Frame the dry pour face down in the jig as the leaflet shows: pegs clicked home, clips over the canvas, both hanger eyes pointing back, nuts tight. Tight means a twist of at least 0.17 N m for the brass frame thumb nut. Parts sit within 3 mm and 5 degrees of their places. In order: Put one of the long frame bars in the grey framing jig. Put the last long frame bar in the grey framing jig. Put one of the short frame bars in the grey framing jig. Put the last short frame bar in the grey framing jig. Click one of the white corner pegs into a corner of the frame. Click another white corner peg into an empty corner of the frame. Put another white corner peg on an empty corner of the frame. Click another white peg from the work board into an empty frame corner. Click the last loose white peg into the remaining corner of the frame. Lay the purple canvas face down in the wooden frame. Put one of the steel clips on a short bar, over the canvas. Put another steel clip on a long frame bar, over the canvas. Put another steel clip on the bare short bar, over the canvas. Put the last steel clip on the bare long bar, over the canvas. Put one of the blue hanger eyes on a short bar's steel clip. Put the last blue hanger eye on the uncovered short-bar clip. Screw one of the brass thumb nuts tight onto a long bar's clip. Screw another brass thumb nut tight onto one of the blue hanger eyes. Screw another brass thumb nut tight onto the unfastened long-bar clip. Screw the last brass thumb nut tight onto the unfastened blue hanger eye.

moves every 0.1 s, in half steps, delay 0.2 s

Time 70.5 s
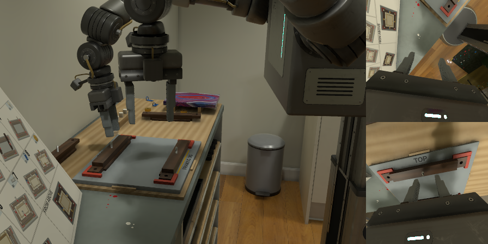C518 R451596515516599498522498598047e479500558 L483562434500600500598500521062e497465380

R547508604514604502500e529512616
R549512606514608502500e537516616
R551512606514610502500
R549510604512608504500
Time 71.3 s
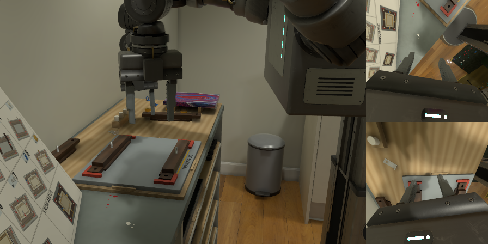C518 R470598559507600499598492483053e497505609 L483562434500600500598500521062e497465380

R549510604508608504500e581496581
R549510606506608504500e589508579
R549512602504606504500e593518573
R543518594502596504500e590522563
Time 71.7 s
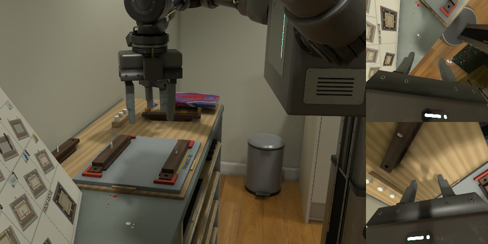C518 R480600581503600500559498419053e514506626 L483562434500600500598500521062e497465380

R535524576502578504500e572522545
R524524552502552502500
R512518526502530500500
R504508510
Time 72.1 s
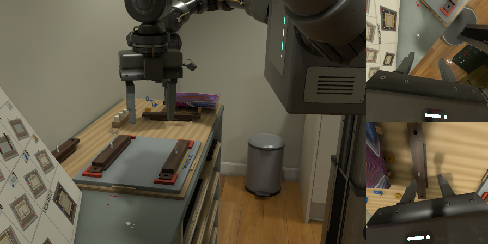C518 R488604599500600500500500400053e529510636 L483562434500600500598500521062e497465380

R500504502500504500500
hold
hold
hold
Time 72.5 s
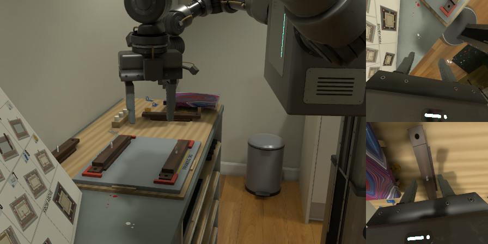C518 R489606601500600500491500400053e530511637 L483562434500600500598500521062e497465380

R502516498
R502532498
R502538498
R500534500
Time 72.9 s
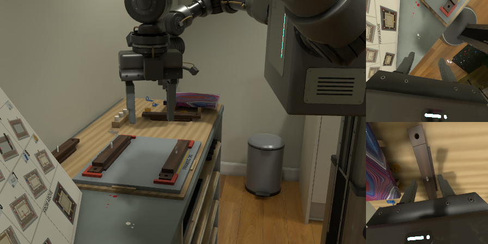C518 R489607601500600500491500400053e530512637 L483562434500600500598500521062e497465380

R500522500
hold
hold
R500498500500500502460
